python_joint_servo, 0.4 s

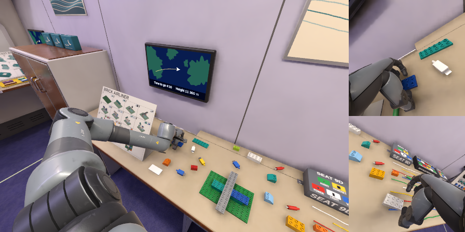R joints 9 60 -42 137 11 -86 80, 458 -209 845, 1 0 -100, 96 -29 1, 26, tips 17 17 108, 27 75 109, 6 43 75, -13 40 67. L joints 17 86 -54 104 24 -39 88, 545 466 780, 6 1 -100, -90 -43 -6, 24, tips 17 -18 107, 27 -74 109, 6 -44 75, -13 -41 67. Torso joints 621. Base. Head 45 35. Camera 112 62 1393, 58 58 -57, 71 -71 0
right.servo_j([0.158, 1.039, -0.735, 2.386, 0.185, -1.498, 1.392])
right.gripper.move(0.026)
right.move_thumb(0.017, 0.017, 0.108)
right.move_index(0.027, 0.075, 0.109)
right.move_middle(0.006, 0.043, 0.075)
right.move_ring(-0.013, 0.040, 0.067)
left.servo_j([0.305, 1.496, -0.943, 1.812, 0.416, -0.679, 1.544])
left.gripper.move(0.024)
left.move_thumb(0.017, -0.018, 0.107)
left.move_index(0.027, -0.074, 0.109)
left.move_middle(0.006, -0.044, 0.075)
left.move_ring(-0.013, -0.041, 0.067)
torso.move(0.621)
base.move(0.000, 0.000, 0.000)
head.move(0.785, 0.611)

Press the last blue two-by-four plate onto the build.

right.servo_j([0.162, 1.036, -0.737, 2.383, 0.186, -1.500, 1.391])
right.gripper.move(0.025)
right.move_middle(0.006, 0.044, 0.074)
left.servo_j([0.302, 1.487, -0.945, 1.801, 0.410, -0.676, 1.544])
left.gripper.move(0.016)
left.move_thumb(0.018, -0.023, 0.107)
left.move_index(0.026, -0.066, 0.109)
